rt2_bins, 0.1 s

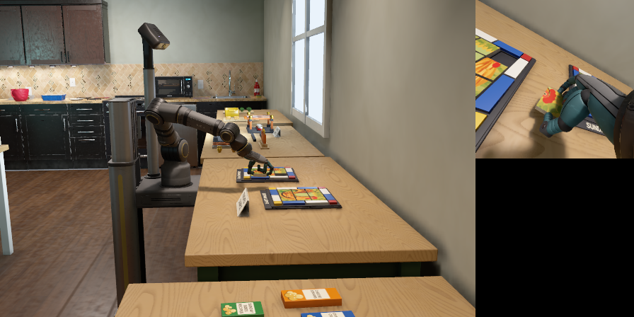R 416 -265 48, 7 26 -96, 96 -28 0, 28, tips 13 13 91, 13 68 91, 5 37 53. Base. Camera 259 -2117 476, 4 98 -19, 100 -4 -1

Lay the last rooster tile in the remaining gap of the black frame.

0 133 136 128 126 127 153 215 128 128 128 128 128 128 128 128 128 128 128 128
